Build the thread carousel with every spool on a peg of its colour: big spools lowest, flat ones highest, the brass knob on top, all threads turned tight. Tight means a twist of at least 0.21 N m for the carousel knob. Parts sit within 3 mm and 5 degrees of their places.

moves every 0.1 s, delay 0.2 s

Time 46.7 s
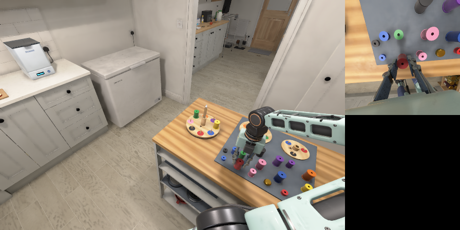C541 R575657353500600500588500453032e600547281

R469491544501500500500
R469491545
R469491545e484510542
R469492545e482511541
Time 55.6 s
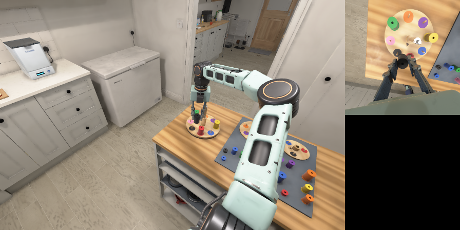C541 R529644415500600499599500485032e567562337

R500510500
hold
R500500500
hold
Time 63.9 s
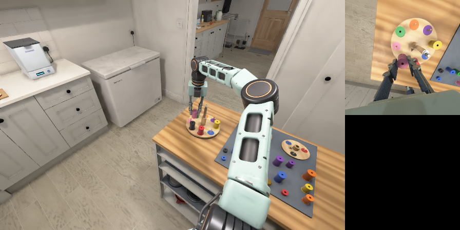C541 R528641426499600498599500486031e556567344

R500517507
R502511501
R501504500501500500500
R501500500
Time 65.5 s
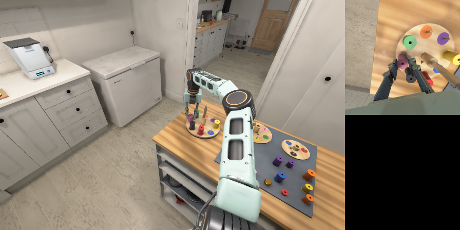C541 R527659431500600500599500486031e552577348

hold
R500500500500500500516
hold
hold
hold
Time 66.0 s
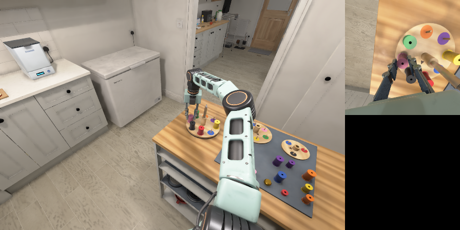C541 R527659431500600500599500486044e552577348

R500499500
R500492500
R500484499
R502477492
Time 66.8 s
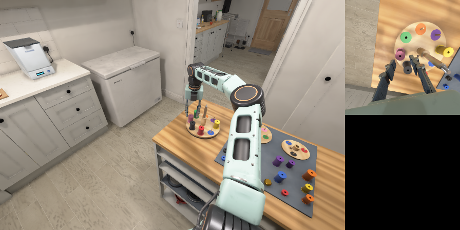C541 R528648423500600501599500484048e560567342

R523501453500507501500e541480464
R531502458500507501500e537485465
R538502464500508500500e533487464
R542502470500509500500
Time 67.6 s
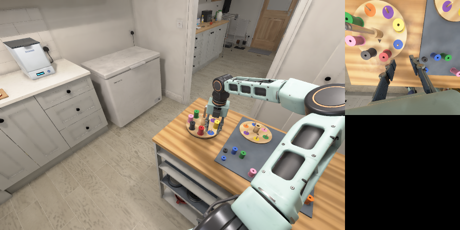C541 R557649391501600503592500461048e589553312

R548501477501510499500
R547502477500510499500
R547502476500510499500
R546502477501509499500
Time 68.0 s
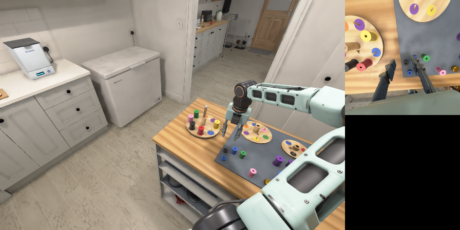C541 R578649381502600505585500447048e596550298

R547501477501509499500
R546501477500509499500
R546502477500508499500e509504475
R546502477500507499500
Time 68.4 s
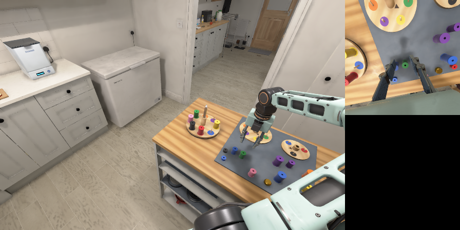C541 R599650371504600505576500436048e600549285

R547501477500507499500
R546501478501506499500
R542502479501505499500
R531501484500504499500
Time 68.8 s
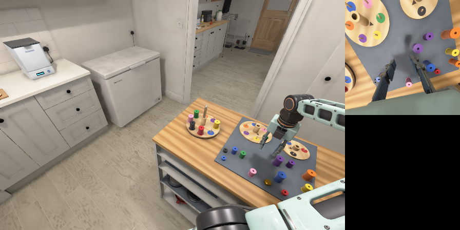C541 R620651361505600506569501428048e604552275

R519501490
R509500496
R503500499
hold
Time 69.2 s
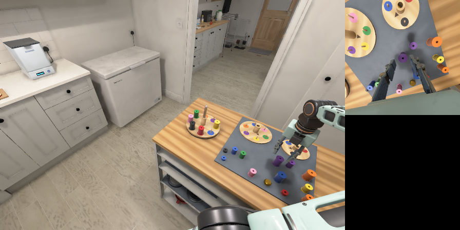C541 R629651356506600506567500426048e605553271

hold
R500500500500501500500
R500501500
R500505501500500500500
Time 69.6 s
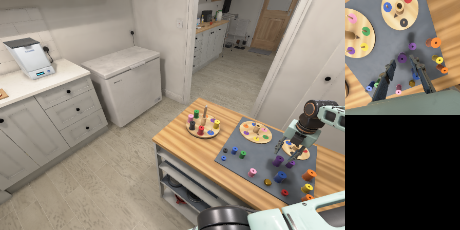C541 R629651356506600506567500425048e605553271

R499510502
R499517501
R500523500
R500521500
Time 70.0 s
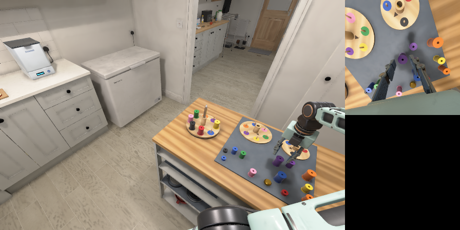C541 R629655356506600506566500425048e606555272

R500514500500500500480
R500507500
R500503500
hold
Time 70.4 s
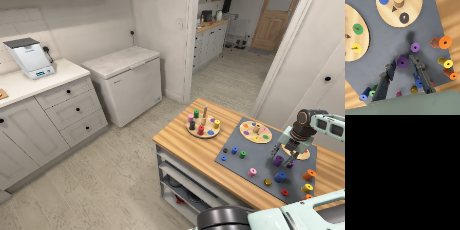C541 R629662356506600506566500425039e607558273

hold
hold
R500501500500500500494
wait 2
R500495501
R498489503
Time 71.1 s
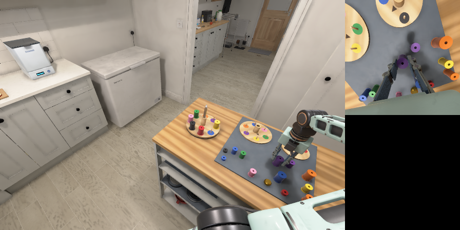C541 R629662356506600506566500425033e607559273

R491486512
R483486523
R476489533
R472492539
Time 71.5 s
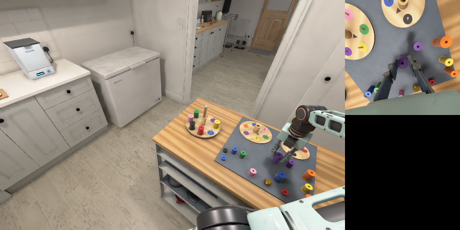C541 R625657362506600506567500425033e605556277

R470494541
R469495542
R468495543
R468495543
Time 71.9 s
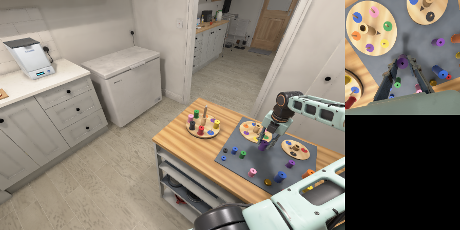C541 R612654379506600505567500425033e601557292

R468494543
R468495543501500499500
R469495542
R469494543
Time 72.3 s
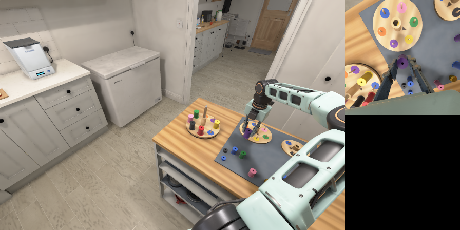C541 R598652398506600505566500425033e594559309

R469494542
R468495541
R467495540
R465495539
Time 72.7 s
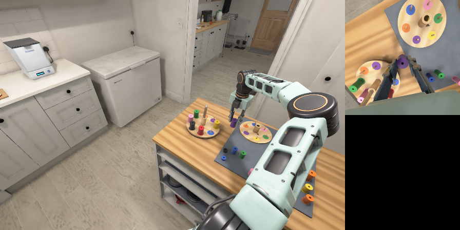C541 R584649416506600505566499425033e583565326

R463495533
R463496526
R473500516
R487504507501500500500
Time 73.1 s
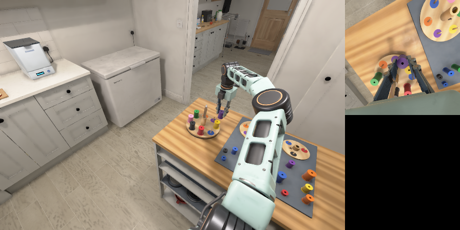C541 R568647431507600505566499425033e567570340

R496504502
hold
hold
hold
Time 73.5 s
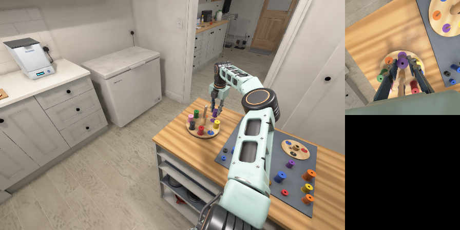C541 R564649433507600506566500425033e565571341

R500505501
R500511502
R500517501
R500519500
R500518500
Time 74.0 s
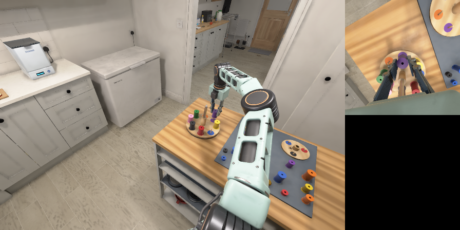C541 R564652433506600506566500425033e565574342

R500514500
R500507500
R500501500
hold
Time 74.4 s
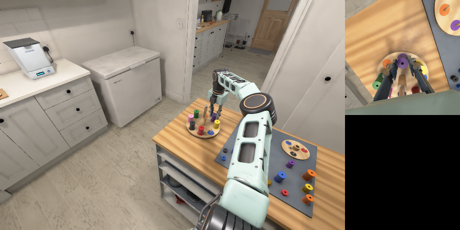C541 R564659433507600506566500425033e565577342

hold
R500500500500500500515
hold
hold
hold
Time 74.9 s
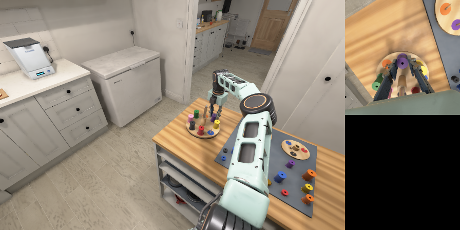C541 R564659433507600506566500425041e565577342

R500499500
R500492500
R501482500
R503473495
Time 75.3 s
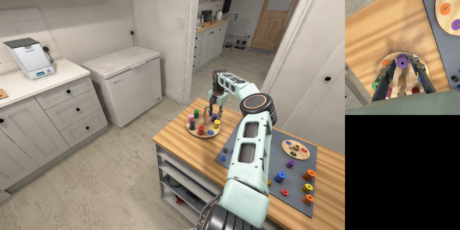C541 R564659433507600506566500425048e565576342

R506469488
R513475476
R520486465499500501500
R525496457
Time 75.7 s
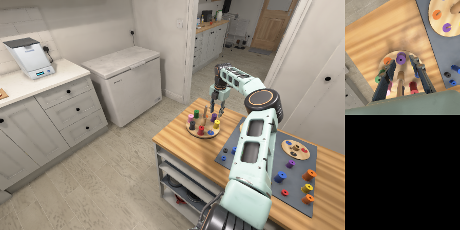C541 R566647430507600506567500425048e571567336

R527501455499500501500
R527503453498500501500
R526504453498500502500
R526504453498500502500
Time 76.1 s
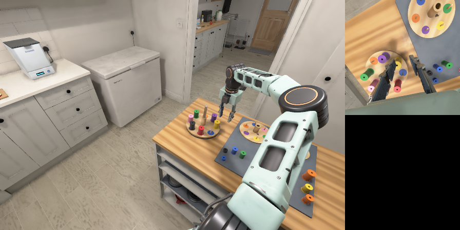C541 R577645411506600506567500425048e586557319

R527504453498500502500
R528504452e521493458
R527504453498500501500
R527504453498500502500
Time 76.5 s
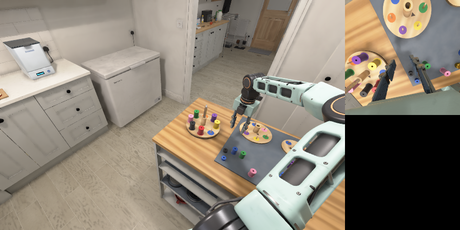C541 R589647390504600504567500425048e596553301

R527504453498500502500
R527503453498500501500
R527503453498500501500
R527504453
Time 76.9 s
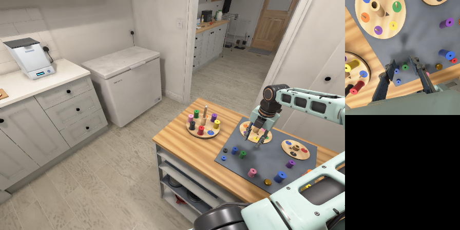C541 R601649369502600502567500425048e601550282

R527504453498500501500
R527504453
R524503458499500501500e501502465
R518502468e501503474
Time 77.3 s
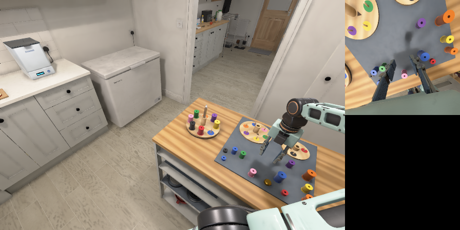C541 R613650348501600501567500426048e602548264

R511502480
R505501491
hold
R500500500
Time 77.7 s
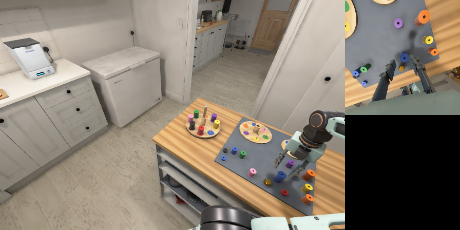C541 R620651336500600501567500426048e602549256

hold
R500501500
R501505500
R501510500
R500517500
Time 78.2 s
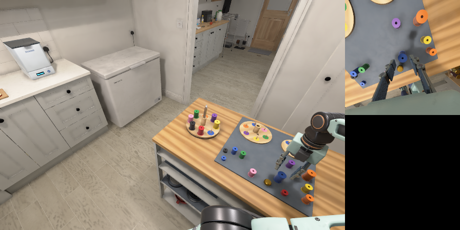C541 R620652336500600500567500426048e602549256

R500523500
R500520500
R500514500500500500480
R500507500
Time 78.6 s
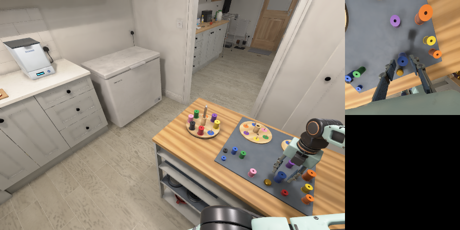C541 R620660336500600500567500426048e604553258

R500503500
R500501500
hold
hold
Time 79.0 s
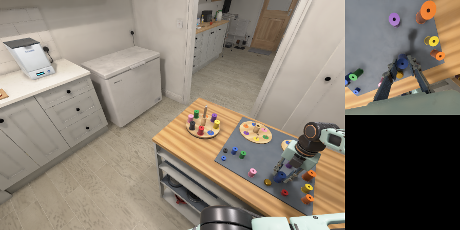C541 R621662336500600500567500426032e605554258

R500493500500500500494
R499484501
R494477506
R488475513
R479480523
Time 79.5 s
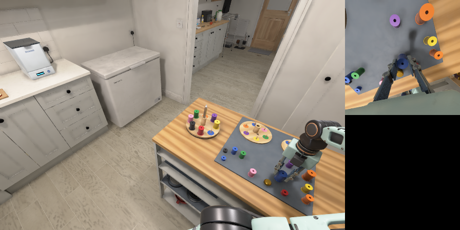C541 R620658336500600500567500425032e603551258

R472488531
R467494536
R465497537e499502533
R464497539
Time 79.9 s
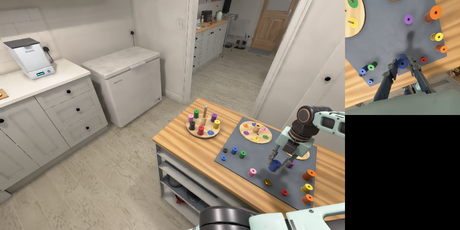C541 R610650347500600500567500426032e601547268

R465497539
R464498539
R463498539
R464497539
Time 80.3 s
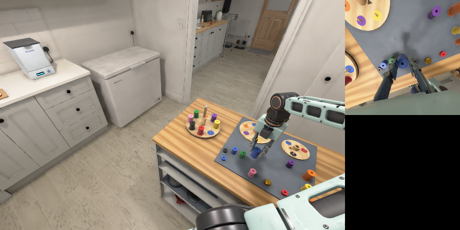C541 R594649364500600499567499426032e599548285

R465497539
R464498539
R464498539501500500500
R465498539
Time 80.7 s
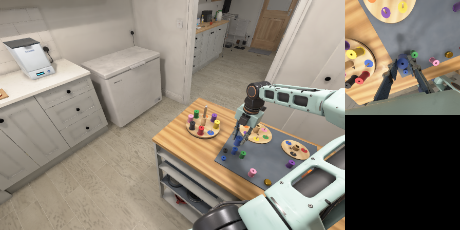C541 R578648381500600499567500426032e593550303

R465498538
R466499536
R471500531
R481502521
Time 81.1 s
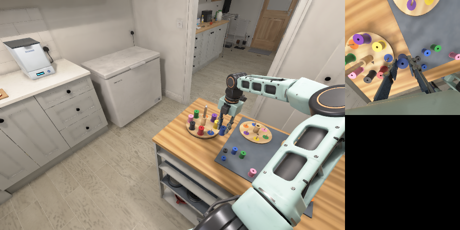C541 R562647398500600499567500425032e584555319

R490504510
R497503503
R500501501
hold
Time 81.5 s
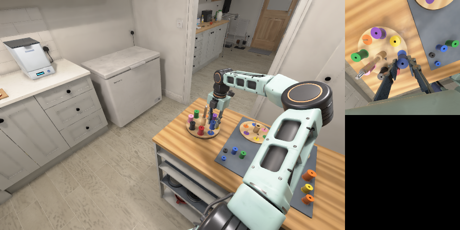C541 R554648406500600500567500425032e580557325

hold
R501504500
R501510500
R501517500
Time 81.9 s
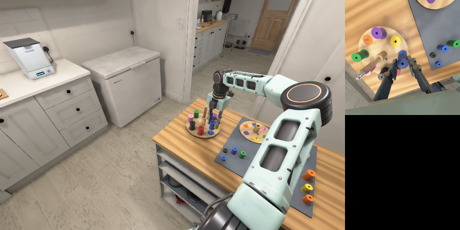C541 R555649406500600500567500425032e580557325

R500521500
R500519500
R499514500
R499507500
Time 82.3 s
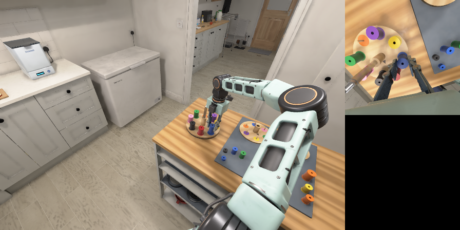C541 R555657406500600500567500425032e581561326

hold
hold
R500500500500500500516
hold
hold
